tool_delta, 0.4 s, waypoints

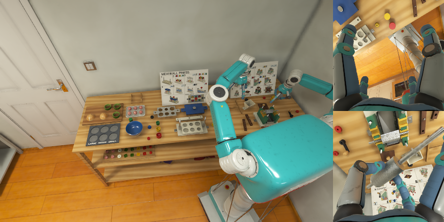R 792 961 934, 0 99 14, -57 -12 81, 23, tips 0 -17 122, 98 0 107, 0 19 123, -95 0 108. L 414 795 841, 0 100 0, 94 0 33, 126, tips 0 73 123, 73 0 123, 0 -73 123, -73 0 123. Base. Camera 1211, -3 76 65, 100 4 0

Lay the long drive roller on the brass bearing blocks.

R480515505488488435485t500525484i500500500m500465473r497500497 L497499498500500500500
